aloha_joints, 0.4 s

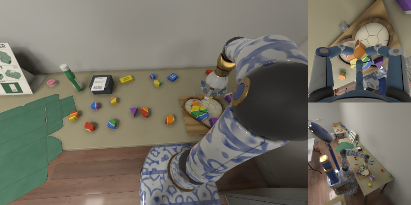R joints -34 -1 -60 112 -1 67 134, 373 -157 78, 0 -2 -100, -93 -36 0, 32, tips 0 -24 132, 21 12 132, -21 11 132. Torso joints 242. Base. Camera 13 146 535, 59 -4 -81, -6 -100 0
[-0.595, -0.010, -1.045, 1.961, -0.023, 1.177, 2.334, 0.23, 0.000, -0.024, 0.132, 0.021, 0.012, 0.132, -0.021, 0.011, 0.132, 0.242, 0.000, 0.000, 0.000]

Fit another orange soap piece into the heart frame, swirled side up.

[-0.625, -0.128, -0.970, 2.056, -0.131, 1.165, 2.596, 0.12, 0.000, -0.017, 0.128, 0.009, 0.006, 0.126, -0.009, 0.005, 0.125, 0.242, 0.000, 0.000, 0.000]
